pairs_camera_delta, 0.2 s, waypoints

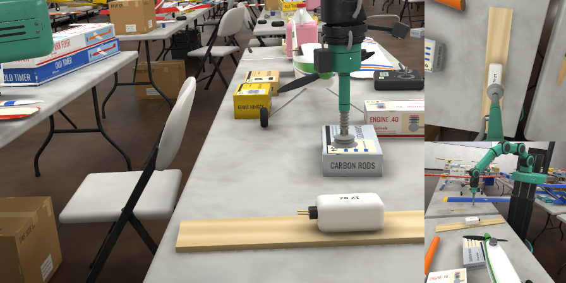R 225 5 892, 8 95 32, 13 30 -94, 40. Camera 472, -7 -95 -32

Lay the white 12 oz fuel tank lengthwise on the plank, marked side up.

done
